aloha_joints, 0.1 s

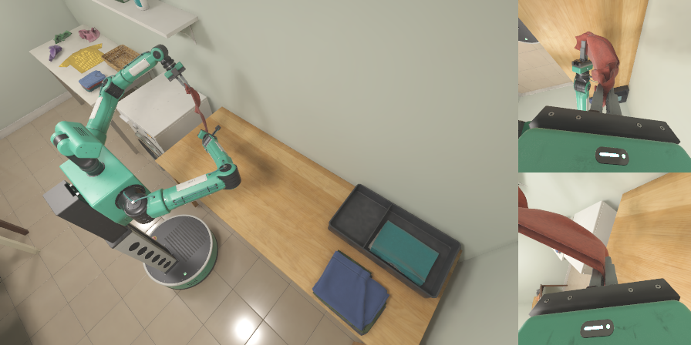R joints 91 30 -111 100 -124 9 -98, 641 57 241, 36 80 -47, 45 -60 -67, 4. L joints 104 36 -75 75 115 -87 116, 684 145 534, 9 -54 -83, 92 -26 28, 7. Torso joints 712. Base. Camera 143 -981 1415, 35 41 -84, 66 -75 -8
[1.809, 0.623, -1.317, 1.312, 2.014, -1.518, 2.017, 0.06, 1.593, 0.515, -1.940, 1.747, -2.156, 0.160, -1.710, 0.04, 0.712, 0.000, 0.000, 0.000]

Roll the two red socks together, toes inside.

[1.805, 0.625, -1.315, 1.310, 2.020, -1.516, 2.025, 0.07, 1.589, 0.516, -1.931, 1.743, -2.077, 0.174, -1.645, 0.00, 0.712, 0.000, 0.000, 0.000]
